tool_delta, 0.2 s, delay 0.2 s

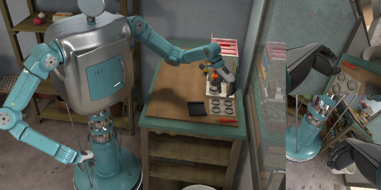R -301 1137 954, 0 100 0, 70 0 71, 19, tips 15 30 124, 24 64 125, 6 64 126. L 385 870 1191, 0 100 0, -77 0 64, 30, tips 15 -24 125, 23 -69 125, 6 -69 126. Base. Camera 1836, -2 59 81, 100 3 0

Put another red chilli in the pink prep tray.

R500500500500500500501t500500500i500500500m500500500 L502488537502500535501t500500500i500500500m500500500 B500500500
